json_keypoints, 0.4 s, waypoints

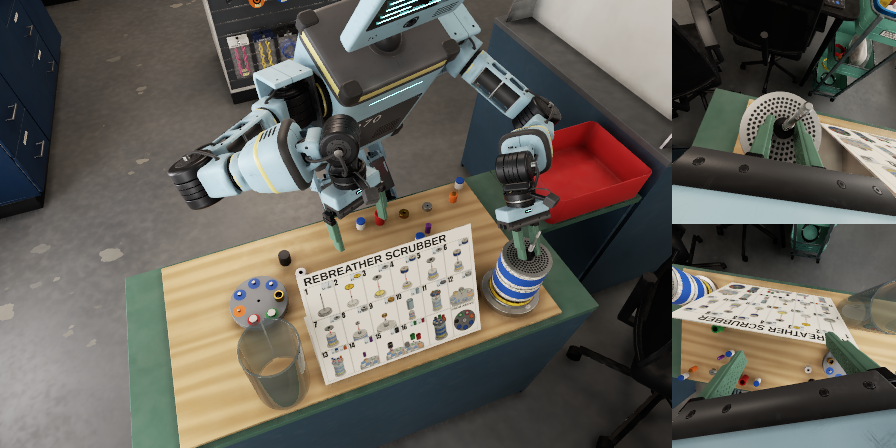R 455 -310 375, 25 3 -97, 14 -99 0, 110. L 631 55 202, 62 -15 -77, -23 -97 1, 27. Base. Camera 911 -625 1084, -55 31 -78, 54 84 -5
{"right": {"points": [424.4, -313.6, 491.0, 445.6, -245.4, 374.7, 464.3, -374.0, 375.3]}, "left": {"points": [556.2, 73.2, 293.6, 625.7, 32.0, 201.9, 636.6, 77.7, 201.6]}, "base": [0.0, 0.0, 0.000]}

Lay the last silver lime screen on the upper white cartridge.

{"left": {"points": [555.6, 73.2, 293.6, 622.9, 22.6, 202.0, 638.2, 86.8, 201.5]}, "base": [0.1, 0.1, 0.000]}
